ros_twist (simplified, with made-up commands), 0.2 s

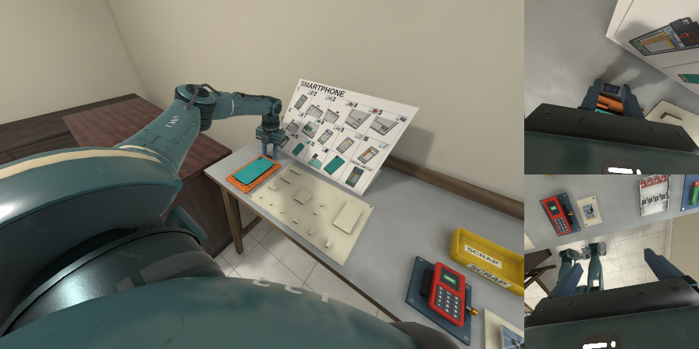R 330 -340 259, 0 0 -100, 0 -100 0, 110. L 570 444 8, 0 -1 -100, 21 -98 0, 37. Base. Camera 90 55 460, 54 49 -68, 67 -74 0

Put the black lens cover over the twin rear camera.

right_twist: {linear: {x: 0.000, y: 0.000, z: 0.000}, angular: {x: 0.00, y: 0.00, z: 0.00}}
right_gripper: {position: 0.110}
left_twist: {linear: {x: 0.000, y: 0.000, z: 0.000}, angular: {x: 0.01, y: -0.01, z: 0.00}}
left_gripper: {position: 0.026}
cmd_vel: {linear: {x: 0.000, y: 0.000}, angular: {z: 0.00}}
